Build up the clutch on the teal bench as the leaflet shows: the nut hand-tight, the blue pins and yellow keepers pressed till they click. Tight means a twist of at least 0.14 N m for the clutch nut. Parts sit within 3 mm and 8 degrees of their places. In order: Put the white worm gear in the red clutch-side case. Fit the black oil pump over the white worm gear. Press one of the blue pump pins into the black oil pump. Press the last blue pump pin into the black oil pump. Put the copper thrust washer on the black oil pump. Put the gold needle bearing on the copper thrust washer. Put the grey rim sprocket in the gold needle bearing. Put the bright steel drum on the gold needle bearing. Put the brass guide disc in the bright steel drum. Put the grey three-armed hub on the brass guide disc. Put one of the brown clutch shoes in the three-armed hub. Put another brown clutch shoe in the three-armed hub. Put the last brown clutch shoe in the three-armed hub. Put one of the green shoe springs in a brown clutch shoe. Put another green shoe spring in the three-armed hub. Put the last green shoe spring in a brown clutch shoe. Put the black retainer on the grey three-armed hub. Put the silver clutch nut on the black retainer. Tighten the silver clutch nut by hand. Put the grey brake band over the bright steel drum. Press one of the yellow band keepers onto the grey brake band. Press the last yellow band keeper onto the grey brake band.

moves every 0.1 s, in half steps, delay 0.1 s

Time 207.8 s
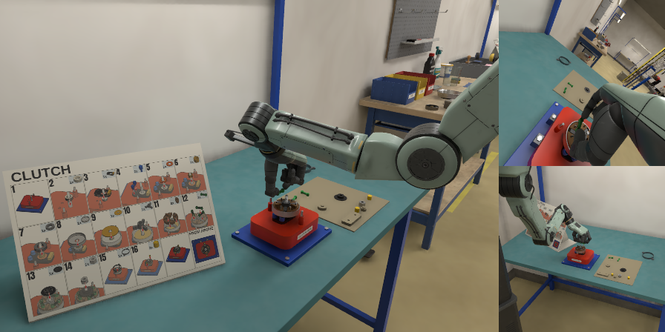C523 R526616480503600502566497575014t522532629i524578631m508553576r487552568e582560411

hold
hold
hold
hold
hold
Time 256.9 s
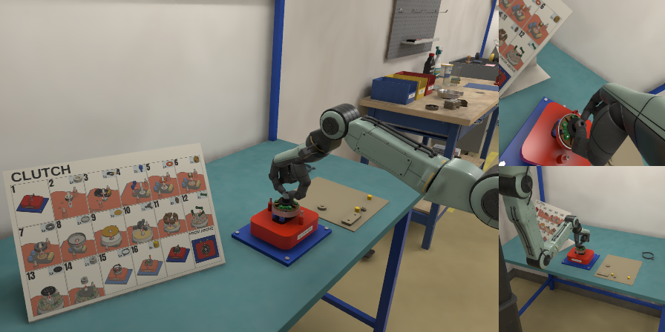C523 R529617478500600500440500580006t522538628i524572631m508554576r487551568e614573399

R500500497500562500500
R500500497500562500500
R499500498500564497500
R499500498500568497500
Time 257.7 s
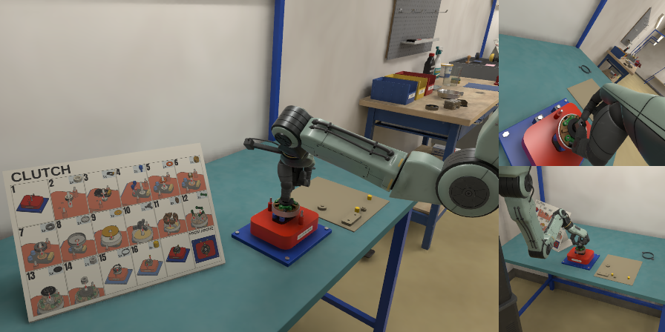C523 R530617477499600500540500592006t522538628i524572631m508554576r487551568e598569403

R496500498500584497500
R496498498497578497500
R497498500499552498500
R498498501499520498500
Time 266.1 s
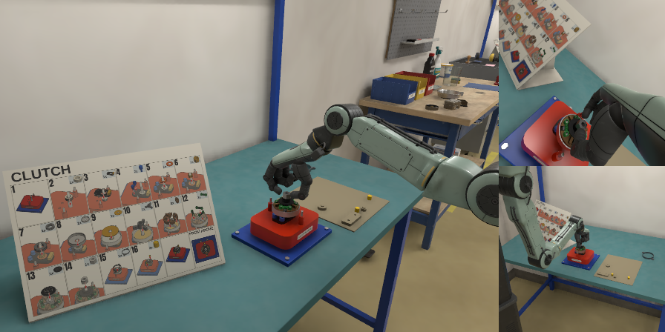C523 R529617478500600501413500549013t522534629i524578630m508552589r487549579e613572403

R498500501498438501500
R498500501499436498500
R497500500499432498500
R499500498497428500500
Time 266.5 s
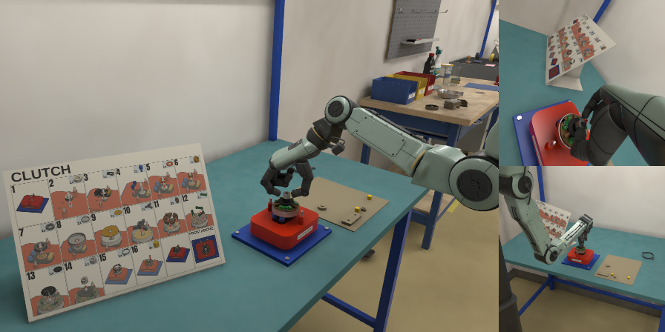C523 R528617478500600501400500501012t522534629i524578630m508552589r487549579e609569413

R499500498497422500500
R499500498497420500500
R497498497499416498500
R497498497499414498500
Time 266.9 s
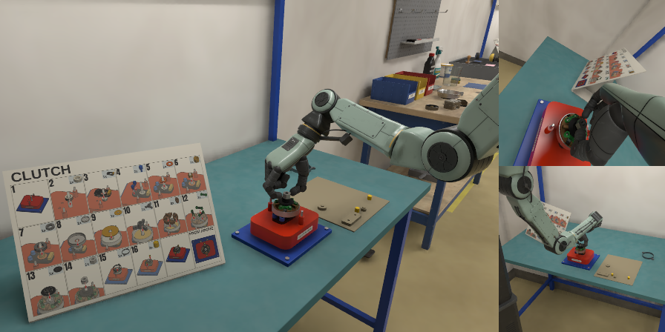C523 R528617477500600501418500443012t522534629i524578630m508552589r487549579e599560428

R497498497499414498500
R500498497499416498500t500503500i500497500
R502498496499418498500t500504500i500495500
R500498494499424498500t500504500
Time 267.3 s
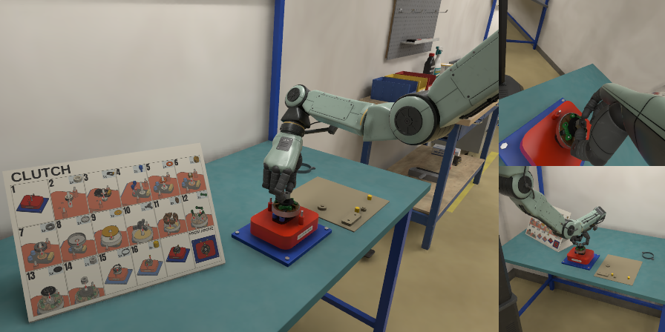C523 R528617477499600500470500405009t522536629i524576630m508552589r487549579e585546441

R500498497500444497500t500498500i500495500
R500498497500466497500t500500499i500499499
R502498499500490497500t501503498i501496498m500500497r500500498
R501498502500514497500t501508497i501493496m500499496r500500496
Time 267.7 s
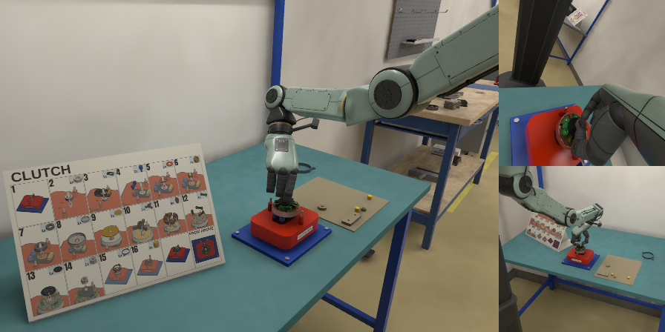C523 R527617476499600500497500400008t522536628i524573630m508552589r487549579e578539444

R501500502499544498500t501504498i501496498
R503500503500568500500t501502499i501498499m500500496r500500496
R503500503500578500500t501502499i501497498m500500496r500500497
R501500502500582500500t501503499i501495498m500500496r500500497
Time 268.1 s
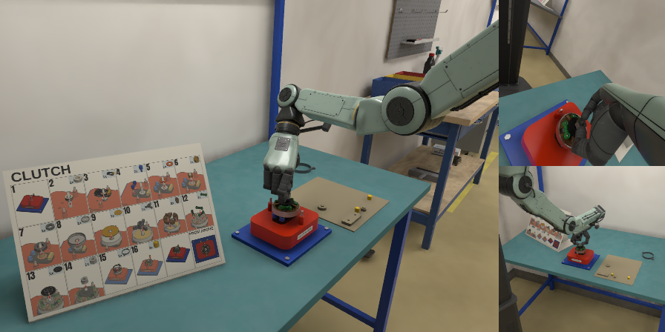C523 R527617477501600500454500411006t522537628i524573630m508552583r487549574e588550439

R503500500500586500500t501505498i501494497m500500496r500501497
R503500500501586502500t501506498i501493497m500500496r500501497
R503500500500584503500m500500496r500501497
R503500500500582503500t501508497i501491497m500501497r500501497
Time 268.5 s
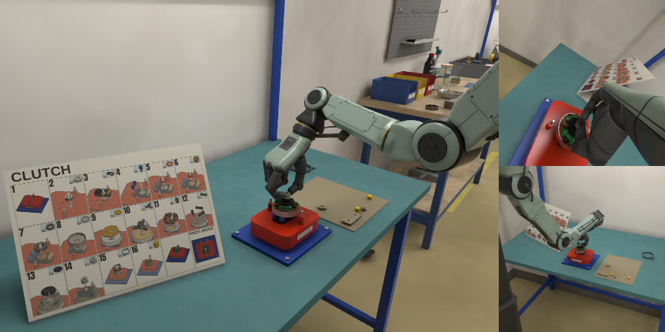C523 R528617478501600500410500457005t522538628i525572630m508552578r487550570e601563425

R503500500501580502500t501509497
R503500500503576500500m500502499r500501498
R503500497501572502500r500501499
R503500497500568500500
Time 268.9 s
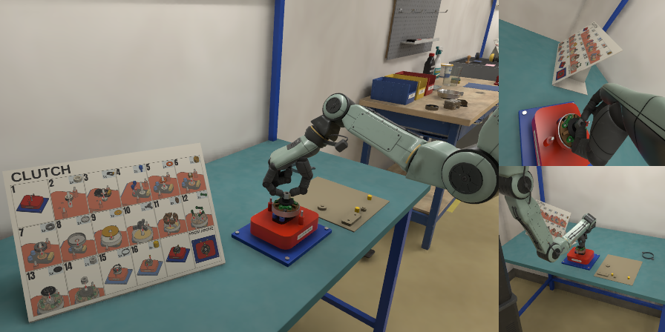C523 R528617478500600500401500514006t522538628i524572630m508554576r487551568e610570410

R502500499500566500500
R502500499503562500500
R502500499503560500500
R500500497500560500500
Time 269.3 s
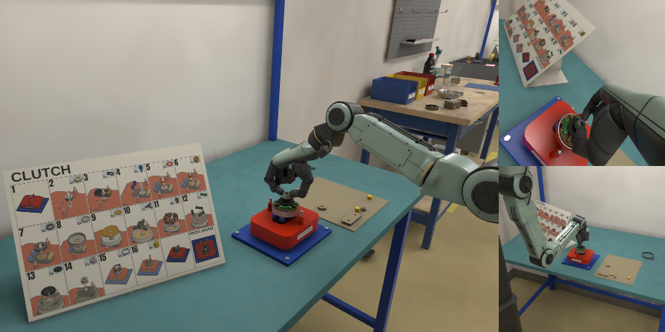C523 R529617478500600500419500559006t522538628i524572630m508554576r487551567e614572402

R500500497500560500500
R500500497502558499500
R500500497502558499500
R500500497502560499500
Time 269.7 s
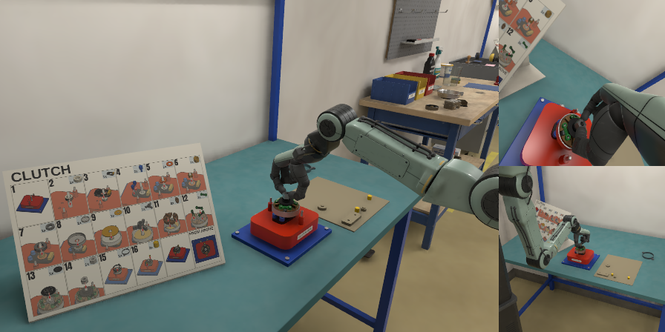C523 R530617478500600499453501588006t522538628i524572630m508554576r487551567e613573399

R500500497502562499500
R500500497502564499500
R497500497500568500500
R497500497500574500500
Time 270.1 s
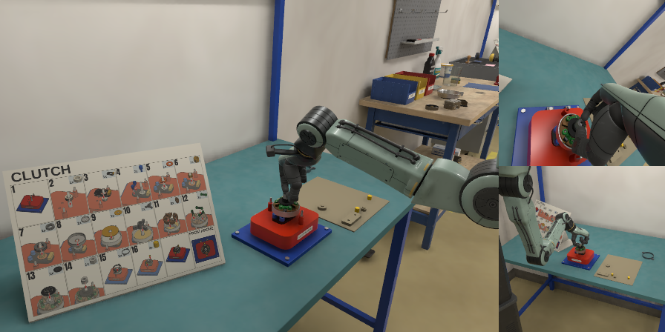C523 R530617477500600500494500600006t522538628i524572630m508554576r487551567e608572399

R497500497500576497500
R497500497500580497500
R497500497499584498500
R496500498499584498500
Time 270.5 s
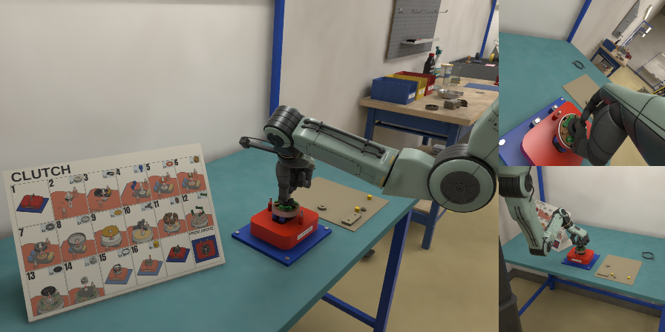C523 R530617476499600500558501581006t521538628i524572630m508554576r487551567e591565406

R496500498499582498500
R497498500500560497500
R497498500500526497500
hold
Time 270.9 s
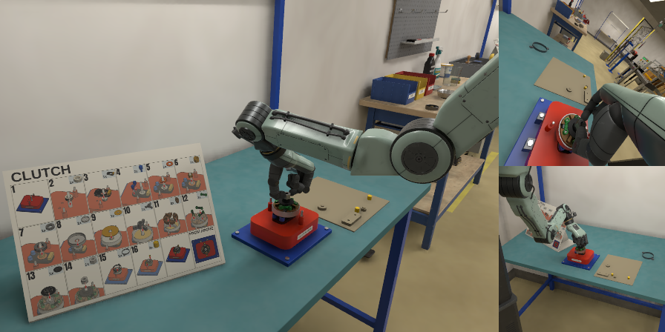C523 R530617476500600500586500550006t521538628i524572631m508554576r487551567e580558413

hold
R498500501498496501500t502507498i501494497
R498502501498486501500t500502499i500498499
R500502503500460500500t500499500i500501500
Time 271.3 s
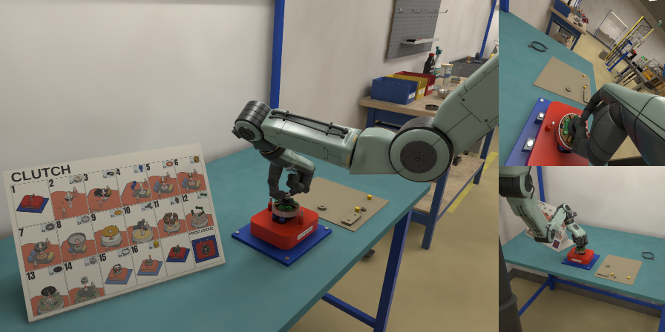C523 R530617476500600500585500552006t522538628i524572631m508554576r487551567e580558413

R500502503500434500500
R501500502500422500500t500499500i500501500
R503500503501418502500t500498500i500501500
R503500503501418502500t500496500i500503500
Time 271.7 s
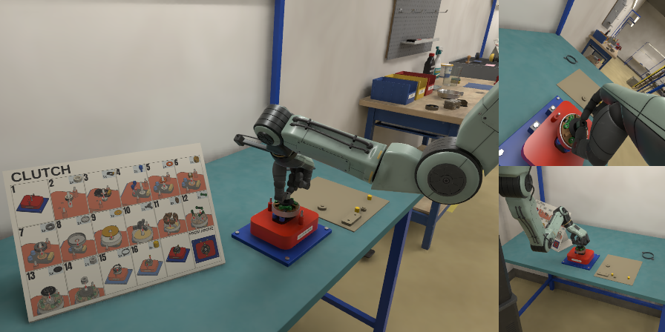C523 R529617477500600499549501587008t521537628i524574631m508554576r487551567e590565407

R503500503501422502500t500495500i500504500
R500502503501426502500t500496500
R500502503501430502500t501500500i499503499m500499505r500498505
R501500502501434502500t500502500m500500507r500499506
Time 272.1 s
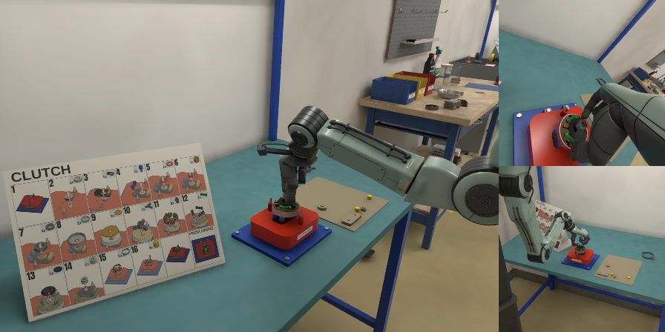C523 R529617477501600499486501599015t522531628i524578631m508554577r487551568e608572400

R501500502501438502500i500501500m500500507r500499506
R498500501500440503500t500502500m500500507r500499507
R498500501500440503500m500499506
R498502501500442500500r500499504
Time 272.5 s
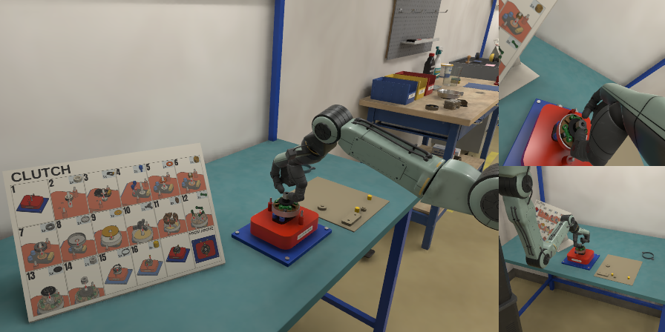C523 R529617478500600500442500581013t522534628i524579631m508553587r487549578e613573399

R498500501498442501500m500500502
R498500501498442501500r500500501
R498500501498442501500
R498500501498442501500
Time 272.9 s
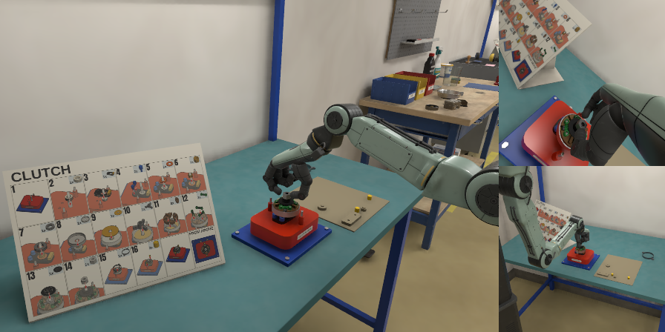C523 R529617478501600500412500548012t522534628i524579631m508553589r487549579e613572403

R498500501498440501500
R499500498498436501500
R497500500498434501500
R497500500499428498500m500500501
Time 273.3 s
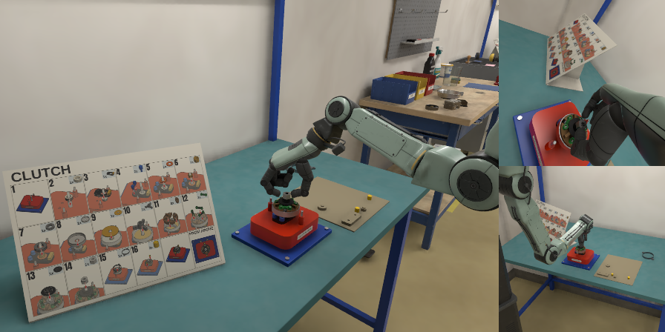C523 R528617478500600501400500501012t522534628i524579631m508553589r487549579e609569413

R499500498499422498500i499499500
R499500498497420500500i500496500
R499500498497416500500i500495500
R499498498499426498500i500495500
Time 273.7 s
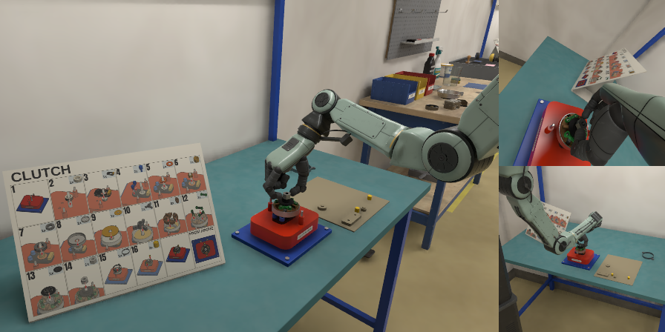C523 R528617477499600501418500442011t522534628i523576631m508553590r487549579e599560428

R497498497499450498500i500495500
R500498497499474498500i500495500
R502498499499498498500i501495500
R501498502499528498500i500499499
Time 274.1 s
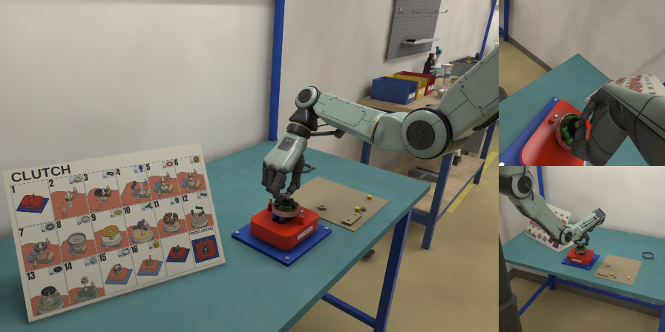C523 R527617477500600500433500425008t522535628i524571632m508553590r487549579e594556433

R503500503499562498500t501503499i501497498m500500499r500500499
R503500503500580500500t501507498i501494496m500499496r500500497
R504500502501582502500t501509496i502491495r500500496
R504500502501580502500t501508497m500500496
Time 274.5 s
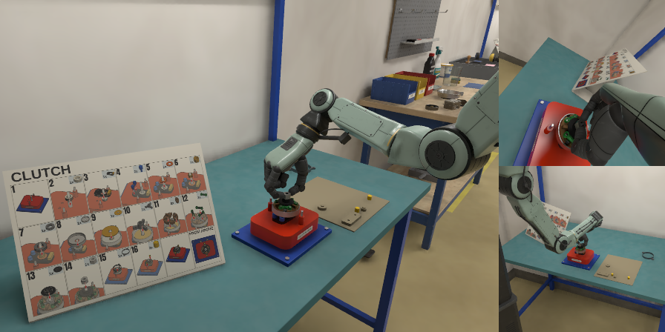C523 R528617478501600500407500463006t522537628i524571631m508552587r487549577e601563425

R503500500500576500500t501509497i502489495m500500496r500500497
R504500499500572500500m500500496r500500497
R504500499501570502500m500500496r500500497
R503500497503564500500i502490495m500500496r500501497
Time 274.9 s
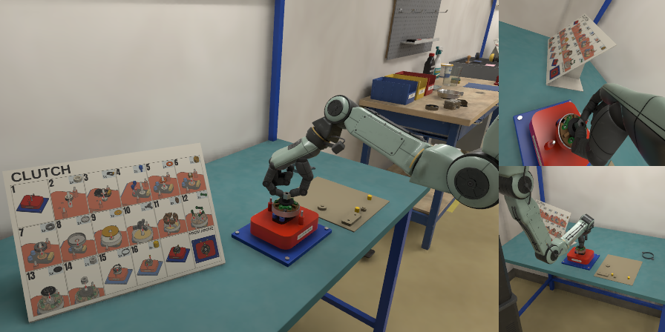C523 R528617478500600499403500526005t522537628i524571631m508552582r487549573e611571408

R503500497502560499500m500500496r500501497
R503500497500558500500
R502502496500558500500i501489494m500501497r500501497
R502500496502560499500
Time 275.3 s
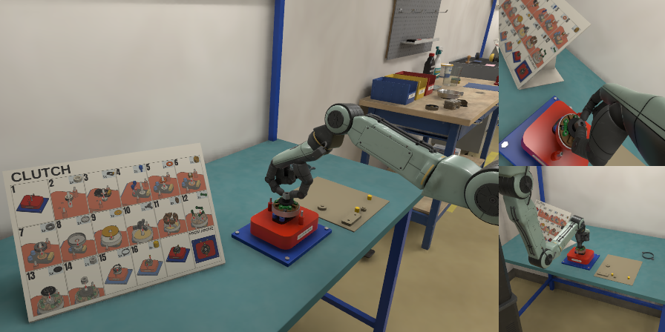C523 R529617478500600499421500561005t522537628i525571631m508552578r487550570e614572402

R502500496502558499500
R500500497502558499500m500501499r499501499
R500500497500560500500
R500500497500560500500
